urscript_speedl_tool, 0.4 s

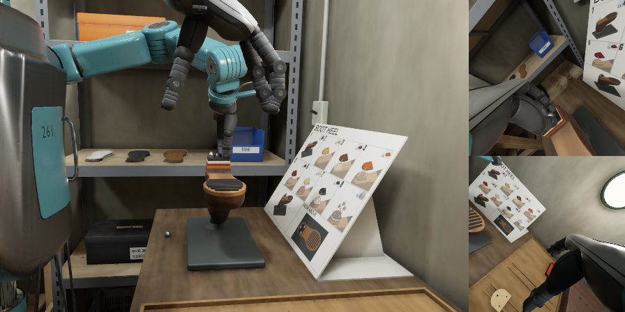R -15 -3 400, 0 100 0, 97 0 24, 96, tips 15 -12 123, 21 106 124, 4 106 125. L -19 114 822, 0 100 0, 14 0 -99, 8, tips 14 -32 124, 24 -55 125, 6 -56 125. Base. Camera 314, 0 15 99, 100 -2 0

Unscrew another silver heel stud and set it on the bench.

speedl(in_tool([0.000, 0.000, 0.000, 0.00, 0.00, 0.00]), a=5) # right
rq_move(0) # right
set_thumb([0.000, 0.000, 0.000]) # right
set_index([0.000, 0.000, 0.000]) # right
set_middle([0.000, 0.000, 0.000]) # right
speedl(in_tool([0.002, -0.001, -0.009, 0.02, 0.01, 1.21]), a=5) # left
rq_move(220) # left
set_thumb([-0.004, 0.024, 0.005]) # left
set_index([0.000, -0.017, 0.004]) # left
set_middle([0.000, -0.010, 0.002]) # left
set_base([0.000, 0.000, 0.000])
